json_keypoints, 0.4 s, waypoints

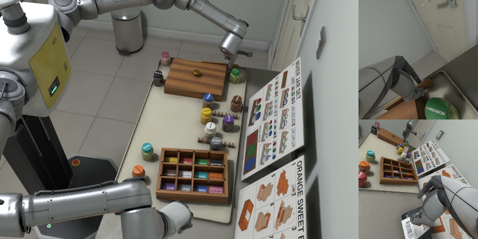R 614 -443 194, -1 0 -100, 57 82 -1, 32, tips 13 17 134, 16 84 135, 7 47 80, -11 44 72. L 728 450 39, 0 6 -100, -1 -100 -6, 5, tips 16 -35 134, 17 -66 136, 7 -47 80, -11 -44 71. Base. Camera 694 -827 1099, -11 64 -76, 99 16 0
{"right": {"points": [614.7, -443.0, 314.4, 599.1, -464.3, 194.5, 628.6, -422.0, 194.3], "thumb": [13.1, 17.4, 134.1], "index": [16.1, 83.7, 135.4], "middle": [6.9, 46.8, 80.1], "ring": [-10.6, 43.7, 71.7]}, "left": {"points": [728.1, 442.7, 159.0, 728.0, 437.4, 38.4, 728.3, 462.6, 39.9], "thumb": [16.0, -34.9, 134.1], "index": [16.9, -65.6, 135.6], "middle": [6.8, -47.0, 80.2], "ring": [-10.5, -43.7, 71.0]}, "base": [0.0, 0.0, 0.000]}

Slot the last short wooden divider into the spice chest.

{"right": {"points": [614.8, -442.9, 314.4, 599.2, -464.1, 194.5, 628.7, -421.9, 194.2], "thumb": [13.3, 17.5, 134.2], "index": [16.1, 83.8, 135.4], "middle": [7.0, 46.9, 79.6], "ring": [-10.6, 43.9, 71.8]}, "left": {"points": [728.7, 442.0, 156.7, 728.6, 439.3, 36.3, 728.9, 459.2, 37.5], "thumb": [17.0, -38.9, 134.1], "index": [18.0, -60.0, 135.7], "middle": [6.8, -46.9, 79.6], "ring": [-10.5, -43.7, 70.8]}, "base": [0.1, 0.0, 0.000]}
